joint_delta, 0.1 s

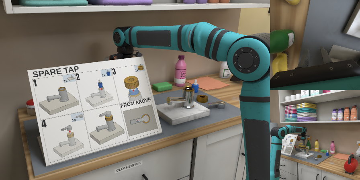R joints -18 8 87 0 84 -105, 711 219 109, 0 1 -100, -84 -55 -1, 36. Base. Camera -275 599 486, 86 -37 -35, -40 -92 0

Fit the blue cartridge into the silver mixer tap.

R554486517496496416500 B500500500
